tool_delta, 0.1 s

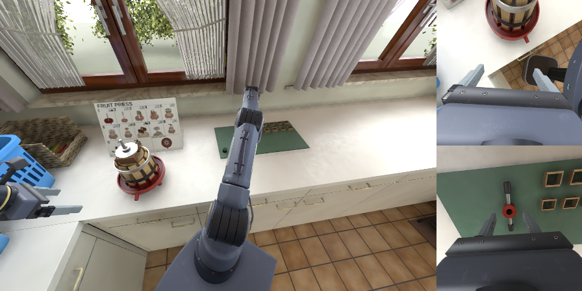R 174 589 738, 0 100 0, 99 0 16, 58. L -479 447 191, 19 91 38, 90 0 -45, 110. Base. Head -59 46. Camera 664, 0 72 69, 100 0 0

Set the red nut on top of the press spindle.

R499500502500500500500 L500500500 B500500500
